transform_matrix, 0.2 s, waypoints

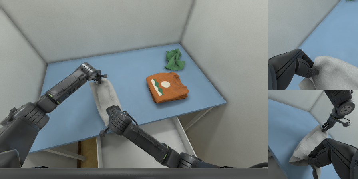R 370 114 898, 6 3 -100, 88 47 6, 1, tips 13 30 105, 18 42 105, 3 45 106, -11 39 102, -23 40 92. L 620 221 898, -5 -1 -100, -100 -8 5, 1, tips 12 -29 106, 14 -43 106, 4 -41 107, -11 -39 103, -23 -40 91. Base. Head 0 54. Camera 126 2 1498, 58 0 -82, 0 -100 0
right matrix: -0.469 0.881 0.059 0.370 0.883 0.469 0.028 0.114 -0.003 0.065 -0.998 0.898; gripper: 0.001; thumb: 0.013 0.030 0.105; index: 0.018 0.042 0.105; middle: 0.003 0.045 0.106; ring: -0.011 0.039 0.102; little: -0.023 0.040 0.092
left matrix: 0.084 -0.995 -0.051 0.620 -0.996 -0.083 -0.009 0.221 0.004 0.052 -0.999 0.898; gripper: 0.001; thumb: 0.012 -0.029 0.106; index: 0.014 -0.043 0.106; middle: 0.004 -0.041 0.107; ring: -0.011 -0.039 0.103; little: -0.023 -0.040 0.091
base: 0.000 0.000 0.000
head: 0.000 0.951

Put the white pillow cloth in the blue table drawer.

right matrix: -0.481 0.875 0.060 0.369 0.877 0.480 0.031 0.114 -0.001 0.068 -0.998 0.901; gripper: 0.000; thumb: 0.014 0.050 0.098; index: 0.017 0.032 0.101; middle: 0.003 0.040 0.103; ring: -0.010 0.038 0.103
left matrix: 0.083 -0.995 -0.051 0.620 -0.996 -0.083 -0.009 0.221 0.004 0.052 -0.999 0.902; gripper: 0.000; thumb: 0.014 -0.049 0.099; index: 0.016 -0.031 0.101; middle: 0.004 -0.036 0.104; ring: -0.011 -0.038 0.103; little: -0.023 -0.040 0.092
